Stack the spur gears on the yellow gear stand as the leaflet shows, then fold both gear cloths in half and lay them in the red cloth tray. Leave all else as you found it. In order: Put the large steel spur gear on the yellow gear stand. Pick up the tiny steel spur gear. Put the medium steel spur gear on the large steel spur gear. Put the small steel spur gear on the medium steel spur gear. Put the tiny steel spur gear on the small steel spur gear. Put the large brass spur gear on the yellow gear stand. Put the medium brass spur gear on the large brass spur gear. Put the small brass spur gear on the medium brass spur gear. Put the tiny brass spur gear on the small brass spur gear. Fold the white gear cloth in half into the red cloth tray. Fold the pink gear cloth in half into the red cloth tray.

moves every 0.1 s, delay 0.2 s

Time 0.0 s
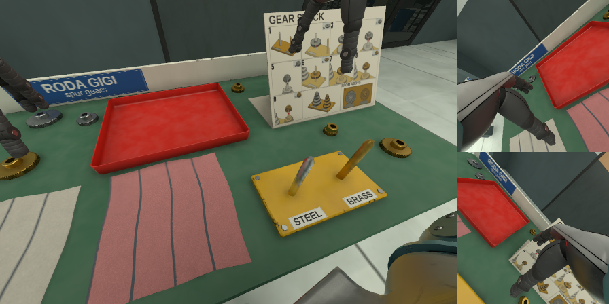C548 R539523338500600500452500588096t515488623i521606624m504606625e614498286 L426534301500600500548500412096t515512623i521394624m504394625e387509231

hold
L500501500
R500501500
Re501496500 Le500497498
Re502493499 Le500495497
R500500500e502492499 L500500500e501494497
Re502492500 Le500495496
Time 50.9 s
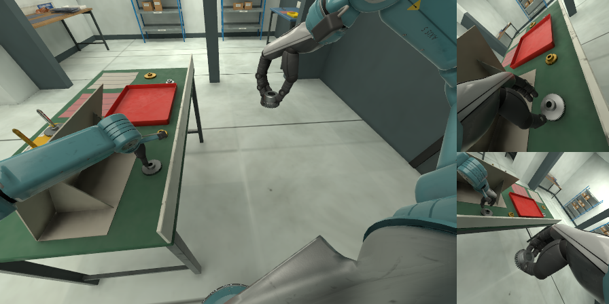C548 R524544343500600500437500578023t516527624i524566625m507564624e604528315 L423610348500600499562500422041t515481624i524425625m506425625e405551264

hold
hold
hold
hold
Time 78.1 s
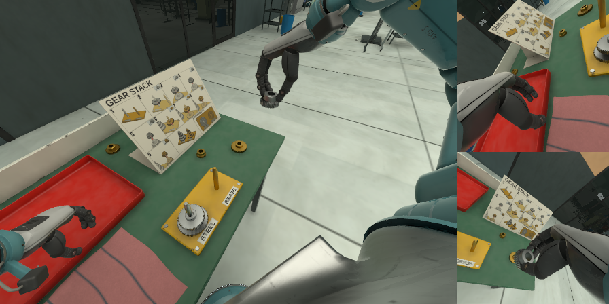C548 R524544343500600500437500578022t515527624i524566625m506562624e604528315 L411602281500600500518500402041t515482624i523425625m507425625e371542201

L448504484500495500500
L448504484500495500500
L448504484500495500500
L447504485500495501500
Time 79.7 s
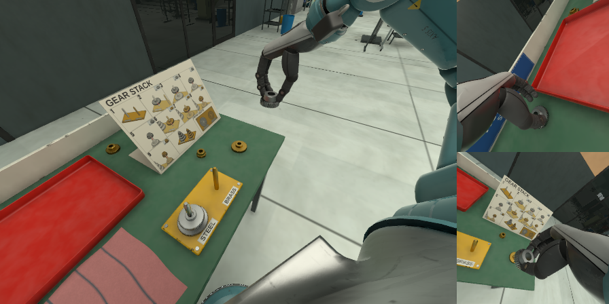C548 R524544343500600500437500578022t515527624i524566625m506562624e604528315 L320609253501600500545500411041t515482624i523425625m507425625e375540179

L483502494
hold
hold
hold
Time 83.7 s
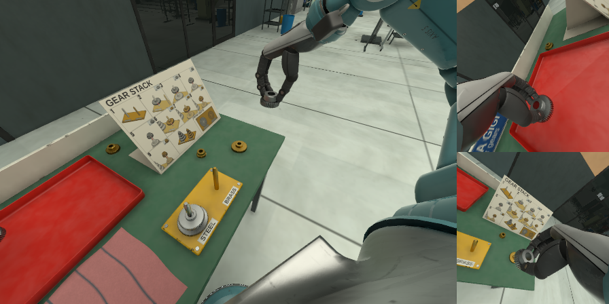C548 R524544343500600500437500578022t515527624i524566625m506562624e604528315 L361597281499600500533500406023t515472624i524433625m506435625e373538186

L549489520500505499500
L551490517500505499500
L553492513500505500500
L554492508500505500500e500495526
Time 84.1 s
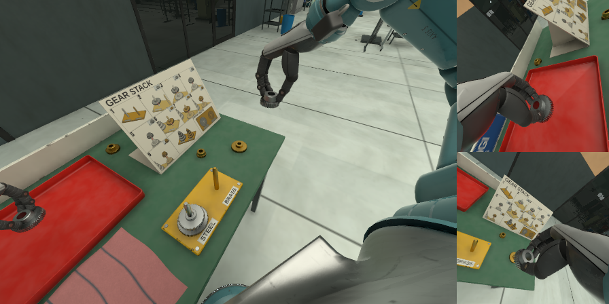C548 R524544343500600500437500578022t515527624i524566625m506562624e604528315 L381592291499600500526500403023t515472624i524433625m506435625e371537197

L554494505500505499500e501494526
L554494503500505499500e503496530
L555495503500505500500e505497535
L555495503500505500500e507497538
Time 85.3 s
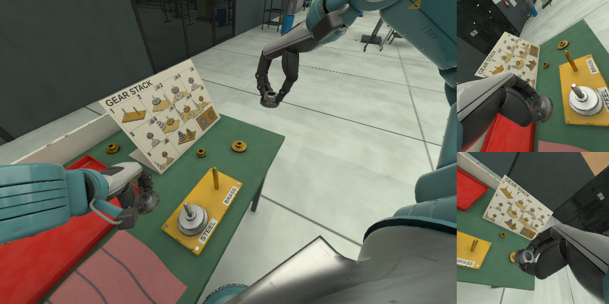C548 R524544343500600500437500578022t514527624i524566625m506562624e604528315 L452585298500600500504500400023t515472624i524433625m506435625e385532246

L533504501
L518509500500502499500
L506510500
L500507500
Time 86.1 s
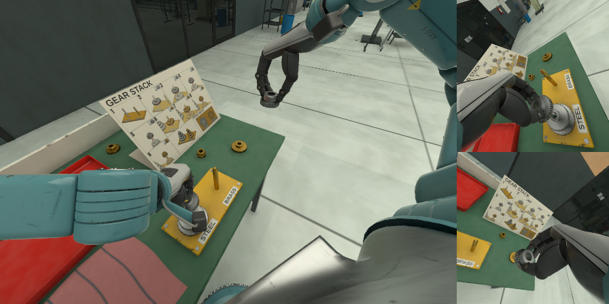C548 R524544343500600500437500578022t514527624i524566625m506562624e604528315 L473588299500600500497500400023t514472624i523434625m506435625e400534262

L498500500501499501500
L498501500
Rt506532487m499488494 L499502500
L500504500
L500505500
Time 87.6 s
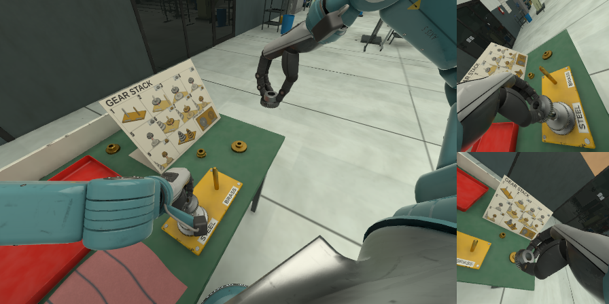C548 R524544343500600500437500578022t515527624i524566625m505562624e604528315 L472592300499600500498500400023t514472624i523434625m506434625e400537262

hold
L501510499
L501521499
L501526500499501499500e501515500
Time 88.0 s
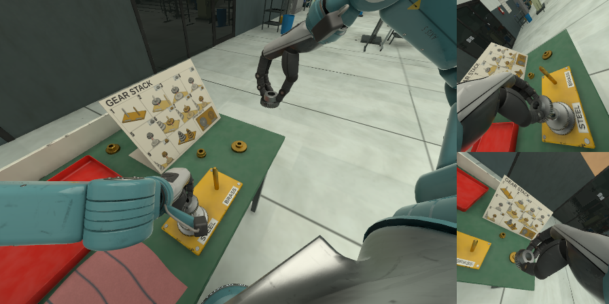C548 R524544343500600500437500578022t515527624i524566625m505562624e604528315 L472592300499600501498501400023t513472624i523434625m506434625e400537262

L502525500e502514500
L501520499e501512499
L501514499t507466486e501509499
L501507499e501505500
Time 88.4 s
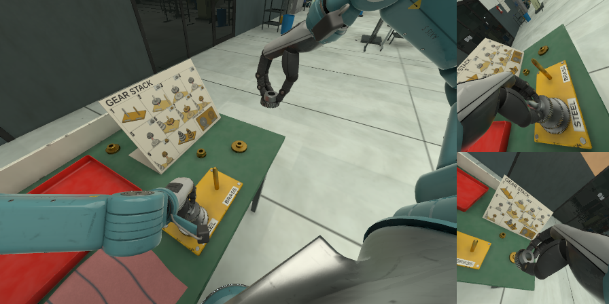C548 R524544343500600500437500578022t515527624i524566625m505562624e604528315 L472603300500600500498500400023t512472624i523434625m506434625e400543262

L502503499t506474491i499515495m500513495e501502501
Lt501491498i500505499m500504499
Lt499500500i500499500m500499500
Lt500501500i499498500m500499500
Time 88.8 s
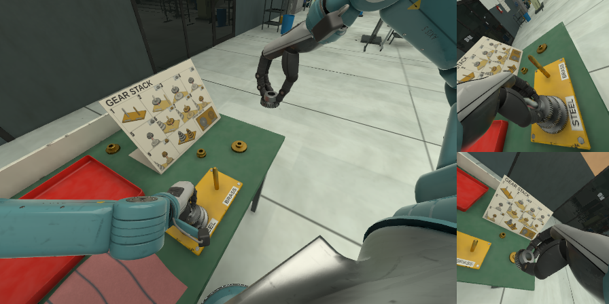C548 R524544343500600500437500578022t515527624i524566625m505562624e604528315 L472606300500600500498500400024t513473624i524434625m506434625e400545261

Lt500501500i499498500m500499500
Lt501502500i499498500m500498500
Lt501506500i500495500m500495500
Rt504533487i497478491m501489495 L500500500t502507500i501491500m500492500
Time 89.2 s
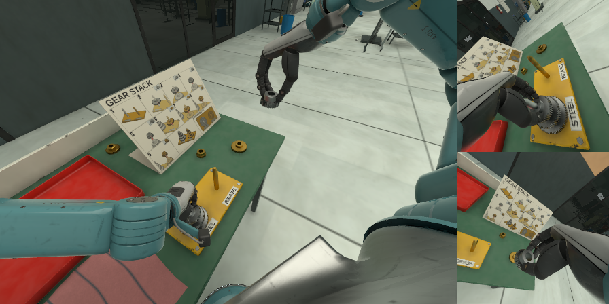C548 R524544343500600500437500578022t515527624i524566625m505562624e604528315 L473606300500600500498500400028t511475624i523432625m506431625e400545262

Lt502505500i501491500m500494500
Lt502502500m500499500
Li500501500
Lt501500500i500503500
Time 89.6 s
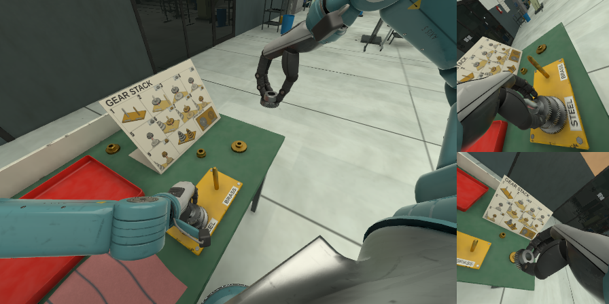C548 R524544343500600500437500578022t514527624i525566625m506562624e604528315 L473606299500600500497500400043t513481624i524422626m506424625e400545262

Li500503500
hold
Li500501500
R498501498500499500500 L500497500
R488508490500494500500t506533487i496479492 L500483500
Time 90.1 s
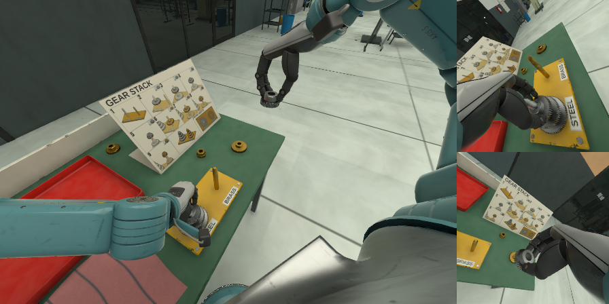C548 R524544343500600500437500578022t513527624i525566625m506562624e604528315 L473606299500600500497500400041t515481624i524425626m506425625e400545262

R477517481500489500500 L498468500
R469523474500485500500 L489461498500500499500
R464527470500482500500 L477464497500501499500e476474480
R462528469500481500500 L463479495500502499500e467483467
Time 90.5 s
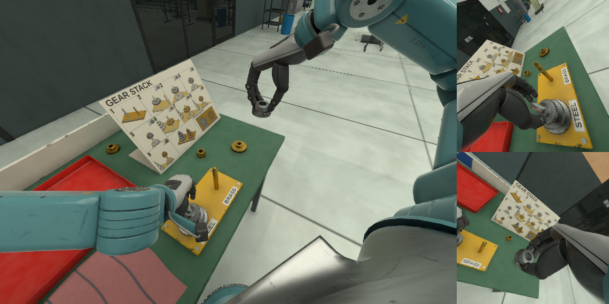C548 R517549337500600500429500571022t514527624i525566625m506562624e602528317 L472597299500600500497500400041t515481624i524425626m506425625e399541261

R462527468500482500500 L452494494500502499500e461495455
R462527468499482501500 L447502493500502498500e461501446
R463527469499482501500t507533487 L446503492499502498500
R464528469500481500500 L447504490499502499500
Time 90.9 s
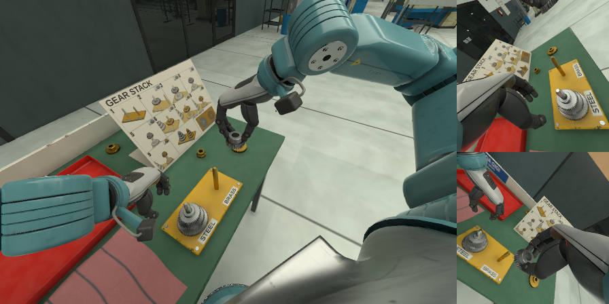C548 R501561323501600500413500548022t514527624i525566625m506562624e593530324 L455589297502600500495500400041t515481624i524425626m506425625e386534248

R463528469500481500500 L447505487500502499500
R462527469500482501500e458512515 L449505482500502498500
R464527470500483501500e459512512 L451506478499502498500
R470526475500485500500 L454506473499502499500
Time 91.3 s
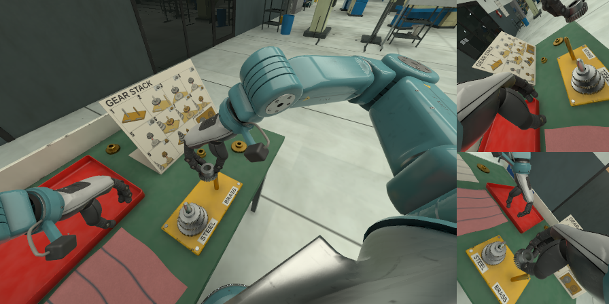C548 R485574310501600500403501522022t515527624i525566625m507562624e577535332 L432591292504600500492500400041t515481624i524425626m506425625e374536222

R478524482500489500500 L457508469500502499500
R488520490500494501500 L459508465500503499500
R497515496 L460508464499503499500
R500507499 L460508465499502499500
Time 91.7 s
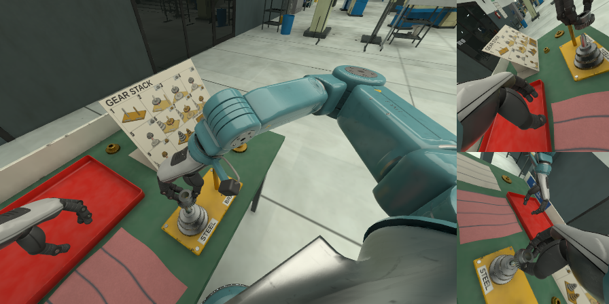C548 R473585300501600500400501503022t516527624i525566625m507562624e561541336 L413594280507600499488500401041t515481624i524425626m506425625e372537195

L460509465499502498500
R500500501 L460509464500502498500
L460508464500503499500
Re501500500 L460508464499503499500e515503473
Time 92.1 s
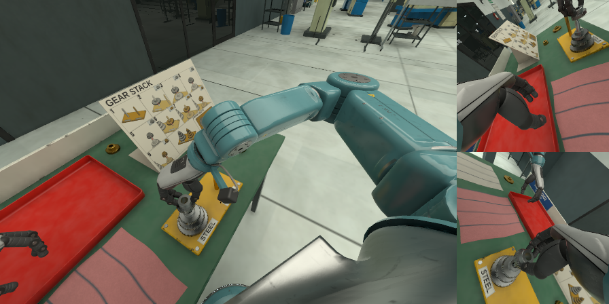C548 R473588299500600500400500502022t516527624i525566625m507562624e560544335 L395598264510600498485500401041t515481624i524425626m506425625e377538173

L460509465499503499500
L460509465
L460509464499502499500
L460509464499503499500
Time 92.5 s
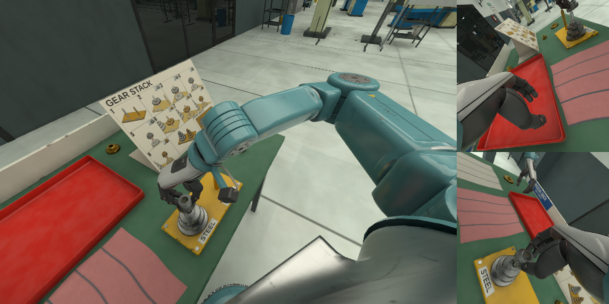C548 R473588300500600500400500502022t516527624i525566625m507562624e561544335 L378601248512599498482500402041t515481624i524425626m506425625e384539160

L460509464499503499500
L460509464499503499500
L460508464499502499500e496504504
L460508465499502499500e493504509
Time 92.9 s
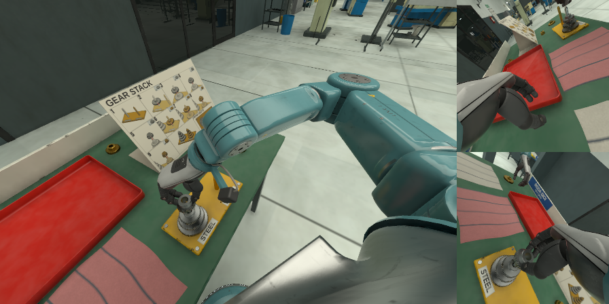C548 R473588300500600500400500502022t516527624i525566625m507562624e561544335 L361605232514599497478500402041t515481624i524425626m506425625e387539156

L460509465499502499500
L460509465499503499500
L462509465499503499500
L467508471499502499500
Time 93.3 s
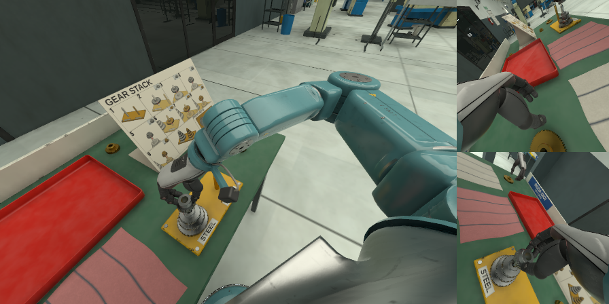C548 R473587299500600500400500502022t516527624i525566625m507562624e561544335 L344608217516599496475501403041t515481624i524425626m506425625e385539160

L475505478
L486503488
hold
hold
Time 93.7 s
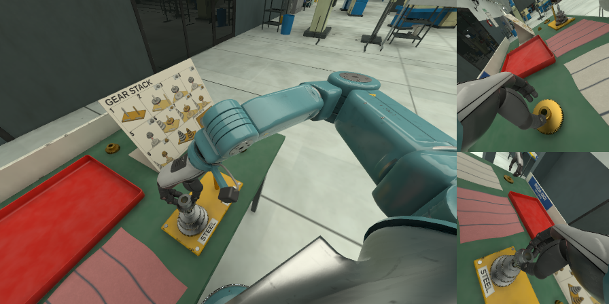C548 R473587299500600500400500502022t516527624i525566625m507562624e561544335 L332610205518598496473501404041t515481624i524425626m506425625e378540172

hold
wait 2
R499500500
R498501501499500499500
R498503501
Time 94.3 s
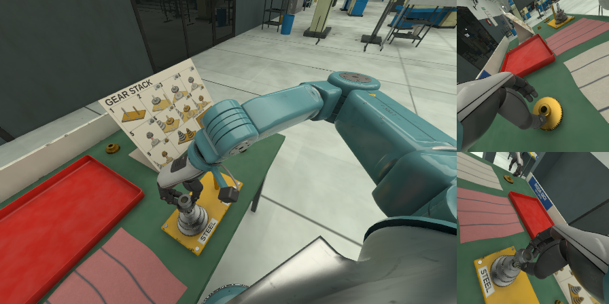C548 R473587299500600500400500502022t516527624i525566625m507562624e561544335 L331611205517598495473500404041t515481624i524425626m506425625e377540173

R499504501
R500505500
R500505500
R500506500
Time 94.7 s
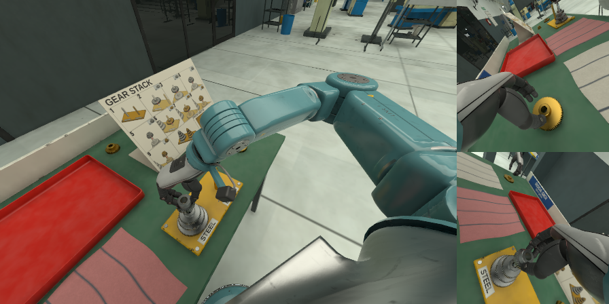C548 R472588300501600499400501502022t516527624i525566625m507562624e560544335 L331611205517598495473500404041t515481624i524425626m506425625e377540173

R500500500
hold
R500500500
hold
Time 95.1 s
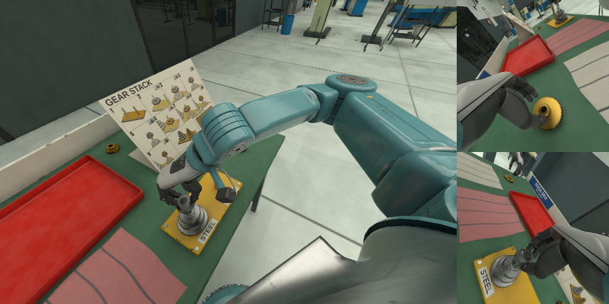C547 R472589300501600500400501502022t516527624i525566625m506562624e560545335 L331611205517598495473500404041t515481624i524425626m506425625e377540173

hold
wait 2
R501501500
R501502500
hold
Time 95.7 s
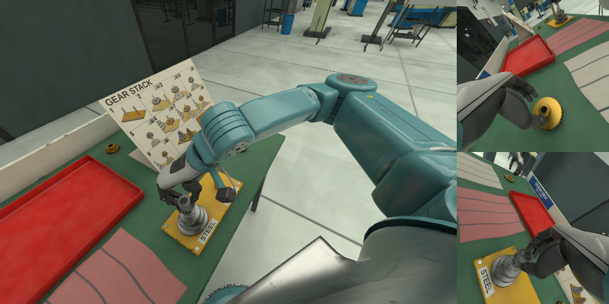C548 R472589300501600500400501502022t516527624i525566625m506562624e560545335 L331611205517598495473500404041t515481624i524425626m506425625e377540173

R500503501
hold
R501502500
R501501500500500500500
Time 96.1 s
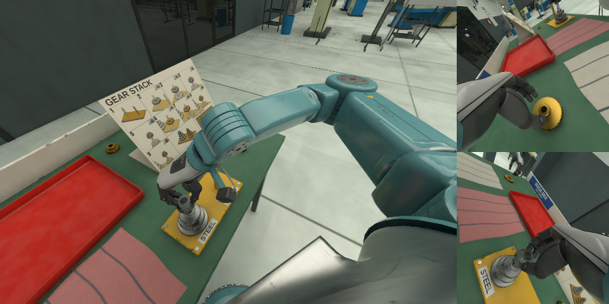C547 R472589300500600500400500502022t516527624i525566625m507562624e560545335 L331611205517598495473500404041t515481624i524425626m506425625e377540173

hold
R501500500
R500500499t504533487m499490496
hold
R500502499
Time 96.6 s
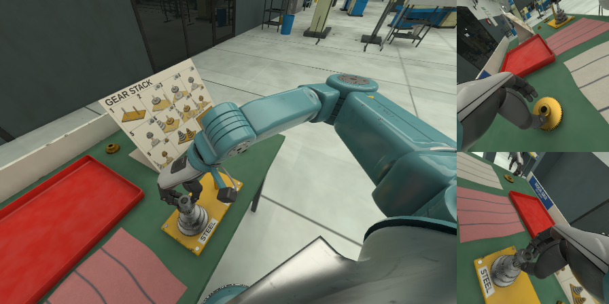C548 R472589300500600500400500502022t516527624i525566625m506562624e561545335 L331611205517598495473500404041t515481624i524425626m506425625e377540173

R499502499
hold
R499502500
R499501501
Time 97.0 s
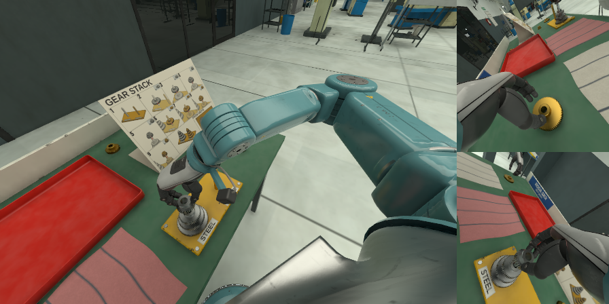C547 R472589299500600500400500502022t515527624i525566625m506562624e560545335 L331611205517598495473500404041t515481624i524425626m506425625e377540173

hold
R498501501
R499500502
R501499503
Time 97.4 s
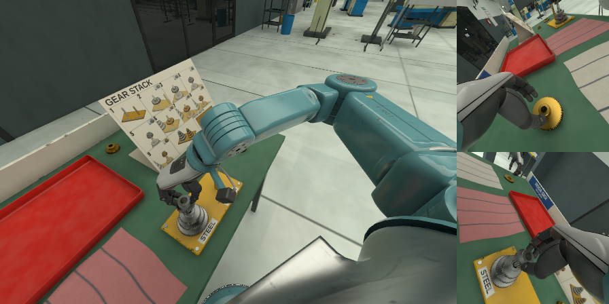C547 R472589300500600500400500502022t515527624i525566625m506562624e560545335 L331611205517598495473500404041t515481624i524425626m506425625e377540173

R501500502
R501498500
R501499499i496478491
R500501500
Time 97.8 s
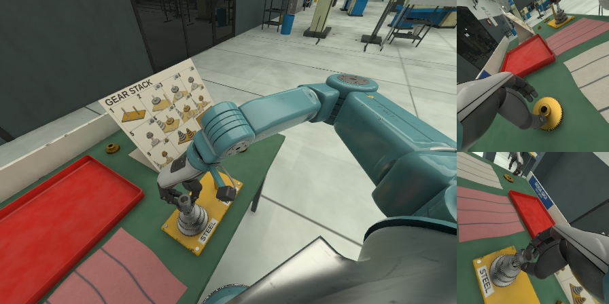C548 R472589300500600500400500502022t515527624i525566625m506562624e560545335 L331611205517598495473500404041t515481624i524425626m506425625e377540173

R499503500
R499503500
R500503500
R501503500
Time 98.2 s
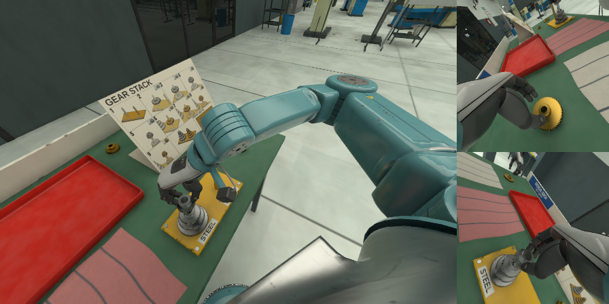C548 R472589300500600500400500502022t515527624i525566625m506562624e560545335 L331611205517598495473500404041t515481624i524425626m506425625e377540173

R501504500
R500504499
hold
R501502499
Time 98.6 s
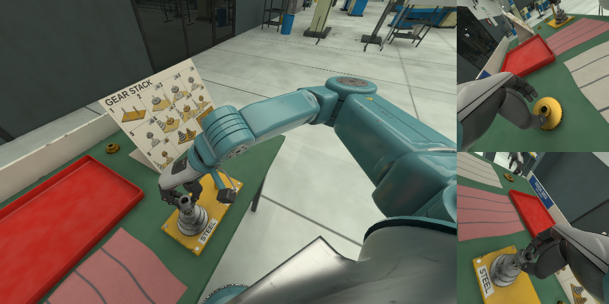C548 R472591301500600500400500502022t515527624i525566625m505562624e561546335 L331611205517598495473500404041t515481624i524425626m506425625e377540173

R500502499500500500500
R500502499501500501500
R500501500
R500501500
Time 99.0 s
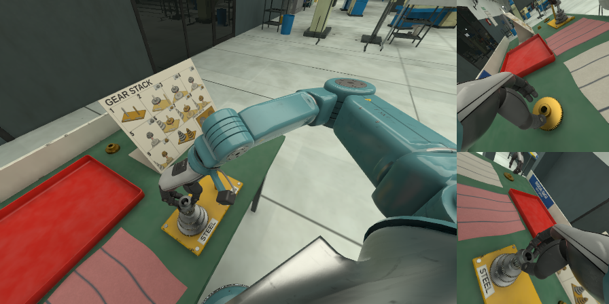C548 R472592301500600500400500502022t515527624i525566625m505562624e561547335 L331611205517598495473500404041t515481624i524425626m506425625e377540173

R500503500
R500503500
R500503500
R500503500
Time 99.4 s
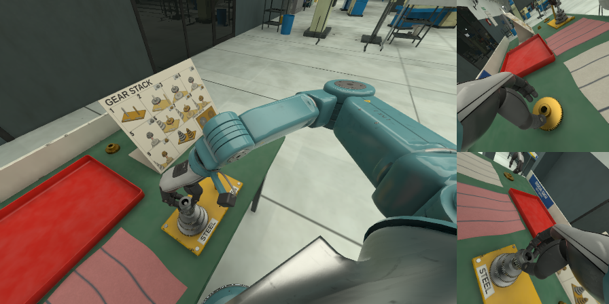C548 R472593301499600501400499502022t515527624i525566625m505562624e561548335 L331611205517598495473500404041t515481624i524425626m506425625e377540173

R500503500
R500503500
R500504500
R500504500
